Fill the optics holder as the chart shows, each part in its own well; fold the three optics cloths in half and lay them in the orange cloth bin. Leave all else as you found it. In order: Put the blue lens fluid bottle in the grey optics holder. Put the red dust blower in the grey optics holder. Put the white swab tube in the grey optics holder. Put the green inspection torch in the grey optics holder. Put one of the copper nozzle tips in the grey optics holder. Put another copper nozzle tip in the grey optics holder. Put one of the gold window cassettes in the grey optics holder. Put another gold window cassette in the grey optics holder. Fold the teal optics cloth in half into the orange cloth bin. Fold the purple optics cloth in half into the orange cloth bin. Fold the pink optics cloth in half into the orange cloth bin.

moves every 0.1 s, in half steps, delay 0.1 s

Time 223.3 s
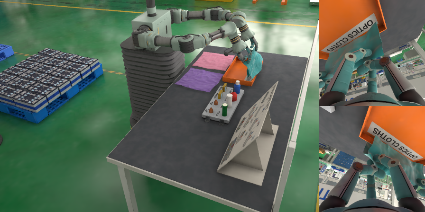C536 R619713649545586476547500588010t500523612i510506647m496498643e525671645 L642713691545586476547500588012t500474607i508496646m493499646e590673770

Lt500500501
Rt500500502
Rt500500502 Lt500500502
Lt500500502
Rt500500498
Lt500500498
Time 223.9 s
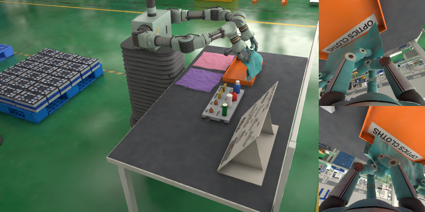C536 R619713649545586476547500588010t500523613i510506647m496498643e525671645 L642713691545586476547500588012t500474610i508496646m493499646e590673771

hold
Lt500501498
hold
R498494500 L498494500
R500488500498500498500t500500501 L500488500498500498500
R502480498t500500502 L502480498t500500501
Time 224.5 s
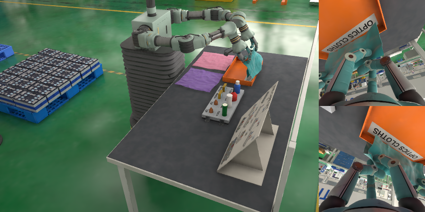C536 R620713649545586476547500588010t500523612i510506647m496498643e525671645 L642713691545586476547500588012t500475607i508496646m493499646e590672771

R504472498 L506472496
R508466494498500496500 L508464494498500496500t500499502
R512460494t500500499 L512458492
R518460490498500494500t500500498 L518458490498500494500t500500499
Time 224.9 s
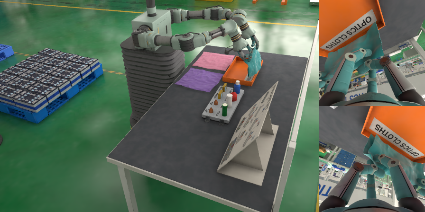C536 R621708648547585475547500588010t500523613i510506647m496498643e525668646 L644708690547585475547500588012t500475609i508496646m493499646e589670769

R526462486496500492500 L526462486496500490500t500500498
R532474482494500488500 L532476484494500488500
R536486480492500486500 L536486480492500486500
R538496478492500484500t500500501 L538496478492500486500
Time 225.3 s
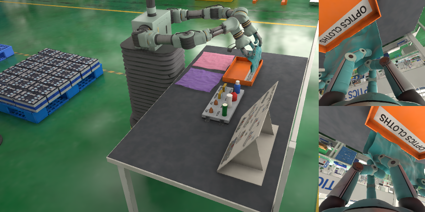C536 R625704645550582473547500588010t500523612i510506647m496498643e527667648 L648704688550582473547500588012t500475607i508496646m493499646e588668767

R540502478492500484500 L540502478492500484500t500500501
R536510478492500486500t500500502 L538510480492500486500e492514470
R532518482492500486500 L532518482492500486500t500500502
R522530488e510524518 L524528488t500500502
